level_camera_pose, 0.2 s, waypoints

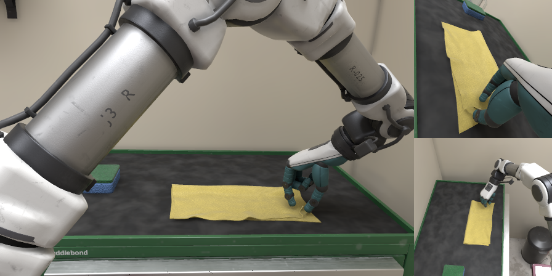R 194 302 604, -4 100 3, -80 -5 59, 8, tips 15 31 124, 15 63 125, 6 44 74, -10 40 66. Camera 324, 1 28 96, 100 -3 0
R549576401496600503420495559008t500500500i500500500m500500500r500500500

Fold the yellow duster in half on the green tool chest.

R549575401497600502420497559002t500504500i501495500m500500501
